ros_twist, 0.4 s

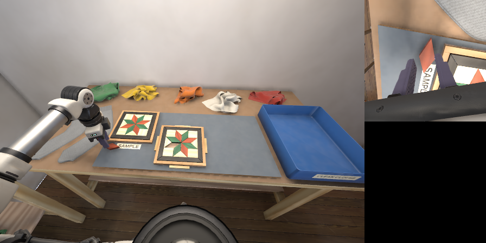R 597 342 60, 0 0 -100, 92 39 0, 32. Base. Camera 251 4 539, 71 3 -71, 5 -100 0

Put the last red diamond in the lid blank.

twist: {linear: {x: 0.002, y: 0.005, z: -0.011}, angular: {x: 0.02, y: 0.00, z: -0.02}}
gripper: {position: 0.032}
cmd_vel: {linear: {x: 0.000, y: 0.000}, angular: {z: 0.000}}
